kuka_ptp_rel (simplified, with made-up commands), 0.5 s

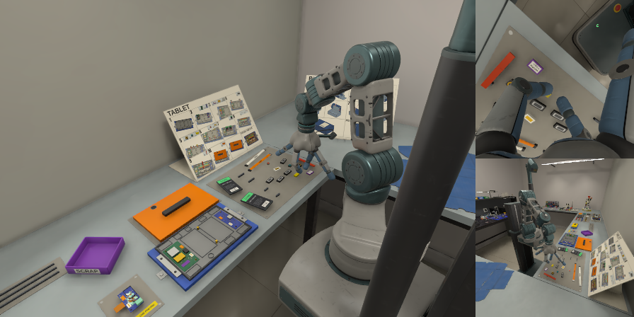R joints 62 -44 7 126 0 47 -110, 427 -235 873, 0 0 -100, -6 100 0, 16, tips 0 -18 158, 124 0 138, 0 17 157, -124 0 138. Torso joints 538. Base. Camera -138 514 1473, 68 -52 -52, -63 -78 -4

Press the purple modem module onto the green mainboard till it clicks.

PTP_REL {A1 2.66, A2 4.38, A3 6.10, A4 -5.44, A5 -0.60, A6 -0.65, A7 -6.00}
GRIP(15.8)
